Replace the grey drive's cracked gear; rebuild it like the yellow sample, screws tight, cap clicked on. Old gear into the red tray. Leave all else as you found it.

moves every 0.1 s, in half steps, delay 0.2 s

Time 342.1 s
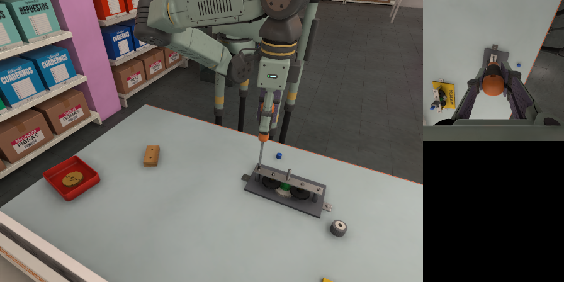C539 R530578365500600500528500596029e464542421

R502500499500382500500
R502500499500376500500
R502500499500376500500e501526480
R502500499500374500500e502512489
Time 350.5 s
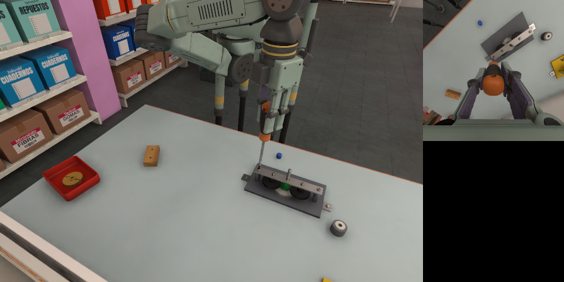C539 R531579366501600500526500404029e463545419

R501504497501618502500e501500497
R499504498500616500500e500502500
R499504498500616500500e500502500
R499504498500616500500e499504498
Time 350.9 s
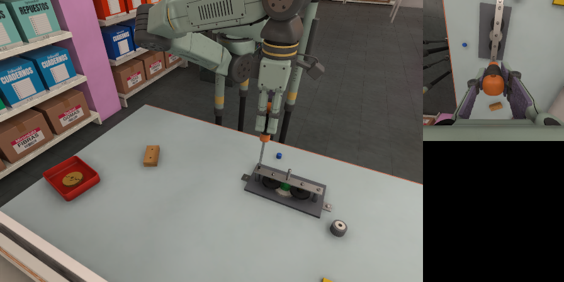C539 R531579365501600500446500416029e463545419

R499504498501620502500e501502497
R499504498500612500500e501496502
R500504500500574500500
R500504500500532500500
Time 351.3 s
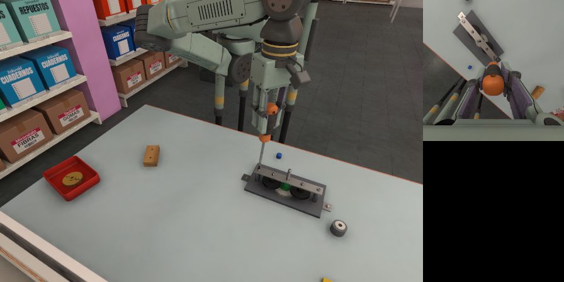C539 R531579365500600499402500480029e463545419

hold
hold
R500496500
R496488498
R484482489
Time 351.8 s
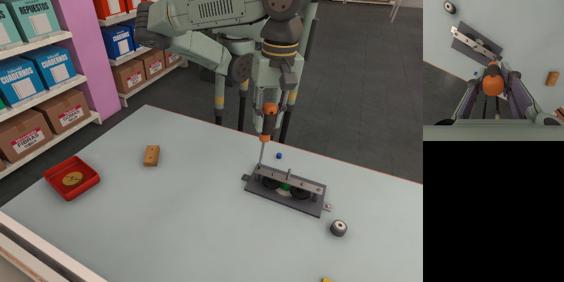C539 R531579365500600499400500493029e463544420

R464478478500498500500
R436476463499496503500
R419490452499492503500
R409500444500490500500
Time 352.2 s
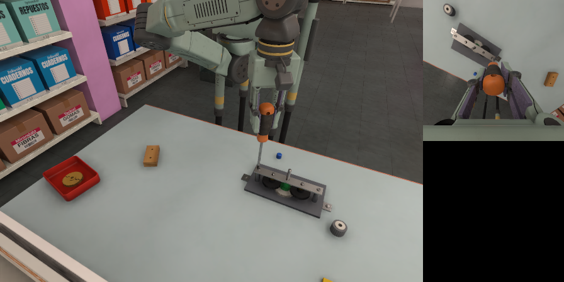C539 R526576362501600500400501492029e462544420

R409504444500490500500
R410508446498490501500
R410510446497490502500
R410510456493490500500
